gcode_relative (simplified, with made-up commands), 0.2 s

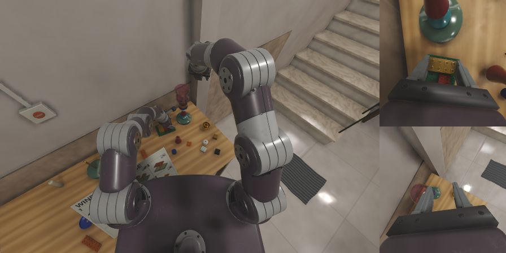R 617 -79 422, 52 -17 -84, -29 -96 1, 48. L 589 113 49, 29 -28 -92, -91 -37 -17, 62. Base. Camera 13 -1 913, 53 -2 -85, -3 -100 0

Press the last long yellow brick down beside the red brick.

T2 G91 G1 X-0.9 Y1.6 Z-1.0 A0.0 B0.0 C-0.3 S50.2
